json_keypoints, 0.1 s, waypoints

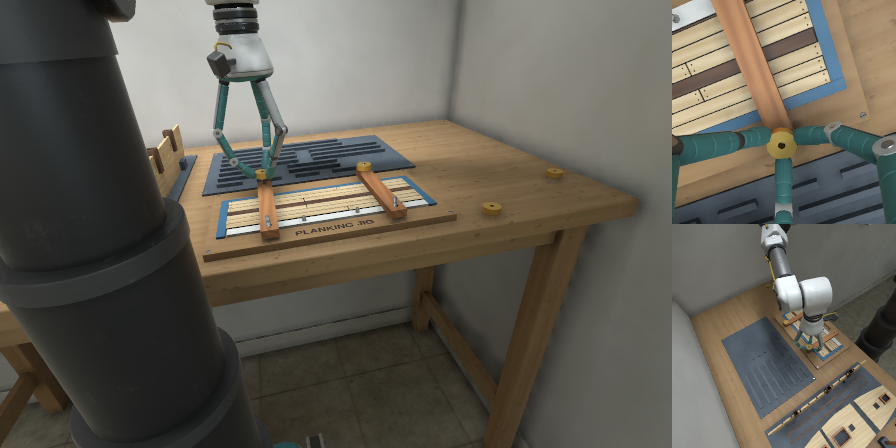R 326 -121 873, 0 0 -100, 78 63 0, 19, tips 0 -18 199, 13 7 199, -13 7 199. Base. Camera -242 -130 1070, 86 -17 -49, -23 -97 -6
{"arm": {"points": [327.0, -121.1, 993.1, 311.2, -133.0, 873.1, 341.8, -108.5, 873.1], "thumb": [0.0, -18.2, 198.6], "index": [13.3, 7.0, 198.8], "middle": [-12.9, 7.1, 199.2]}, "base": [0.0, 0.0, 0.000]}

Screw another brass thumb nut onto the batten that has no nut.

{"arm": {"points": [327.1, -120.8, 990.6, 316.9, -128.4, 870.6, 336.2, -113.0, 870.6], "thumb": [0.0, -7.5, 195.3], "index": [0.1, -1.4, 193.1], "middle": [0.4, -2.4, 194.0]}, "base": [0.0, -0.3, 0.000]}
